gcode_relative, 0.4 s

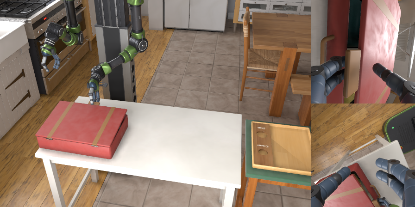R 436 -209 283, 7 0 -100, -92 39 -7, 42, tips 0 -30 146, 12 29 147, -12 29 146. L 538 90 131, 74 21 -63, 65 0 76, 32, tips 0 25 145, 12 -24 147, -12 -24 146. Base. Camera 2033 859 1232, -80 -21 -56, -24 97 -1

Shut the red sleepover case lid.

T1 G91 G1 X0.0 Y0.0 Z0.0 A0.0 B0.0 C0.0 S42.5
T2 G91 G1 X-1.9 Y0.3 Z-8.6 A0.0 B0.0 C0.0 S30.4
